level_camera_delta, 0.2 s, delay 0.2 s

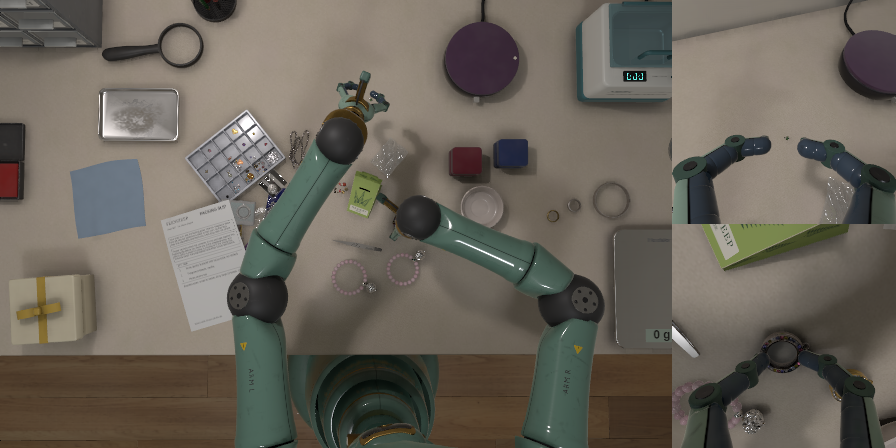R 131 909 40, 0 100 1, 57 -1 82, 18, tips 0 -15 95, 0 14 96. L 58 799 255, 27 70 66, 92 1 -39, 15, tips 0 13 84, 0 -13 85. Camera 924, 1 100 4, 100 -1 0

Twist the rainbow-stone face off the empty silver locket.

R500503499500398500485t500511496i500482493 L500500500500500500499t500500500i500500500
